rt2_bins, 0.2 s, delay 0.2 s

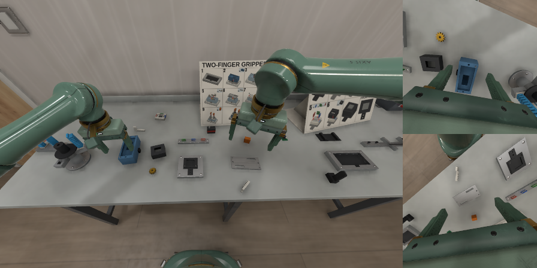R 442 -153 170, 0 1 -100, 35 94 1, 110. L 463 300 102, 0 0 -100, -12 99 0, 78. Base. Head 0 48. Camera 173 1 504, 67 0 -75, 0 -100 0

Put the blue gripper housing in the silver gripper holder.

0 128 128 128 128 128 128 0 128 128 128 128 128 128 74 126 139 129 128 128
